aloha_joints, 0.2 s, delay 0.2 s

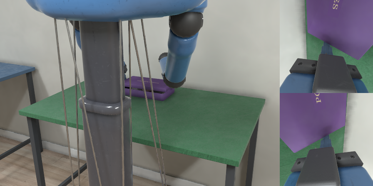R joints -30 35 62 -17 -68 -60, 688 68 78, 56 1 -83, 83 4 56, 0. L joints 21 25 79 11 -72 -109, 677 401 78, 55 2 -83, -83 -3 -55, 0. Torso joints 669. Base. Camera -955 -587 667, 83 44 -34, 46 -89 -2
[0.364, 0.445, 1.375, 0.185, -1.262, -1.899, 0.00, -0.527, 0.613, 1.089, -0.298, -1.184, -1.044, 0.00, 0.669, 0.000, 0.000, 0.000]

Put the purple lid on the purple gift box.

[0.389, 0.523, 1.246, 0.233, -1.222, -1.986, 0.00, -0.557, 0.673, 0.988, -0.333, -1.162, -0.956, 0.00, 0.669, 0.000, 0.000, 0.000]
